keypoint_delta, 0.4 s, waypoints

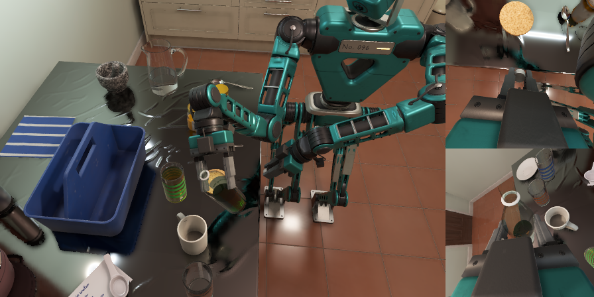R -10 618 410, 15 62 -77, -92 38 12, 57. L 149 804 587, -56 82 11, 19 0 98, 22. Camera 874, 0 76 65, 100 0 0

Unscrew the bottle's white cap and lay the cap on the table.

R500499500494503501507498499 L459537493488498468500498509
